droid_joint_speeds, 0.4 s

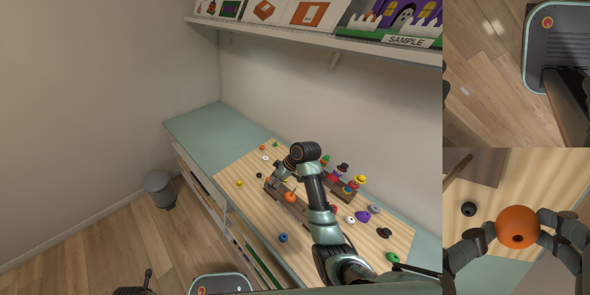R joints 13 15 111 30 -113 -133, 484 -248 960, 15 21 -97, -83 56 0, 34, tips 0 -26 145, 12 26 146, -12 24 146. L joints -52 4 121 2 -70 92, 124 250 736, 0 0 -100, -1 -100 0, 126, tips 0 75 145, 12 -74 147, -12 -74 147. Torso joints 780. Base. Camera 132 -4 1544, 70 -4 -71, -5 -100 0

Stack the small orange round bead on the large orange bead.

[-0.22, 1.14, 0.01, 1.13, 0.48, 0.11, 0.84, 0.000, -0.012, 0.007, 0.000, 0.009, 0.005, 0.000, 0.009, 0.005, 0.00, 0.01, 0.00, 0.01, 0.00, 0.00, 0.00, 0.000, 0.000, 0.000, 0.000, 0.000, 0.000, 0.000, 0.000, 0.000, 0.000, 0.000, 0.000, 0.000]
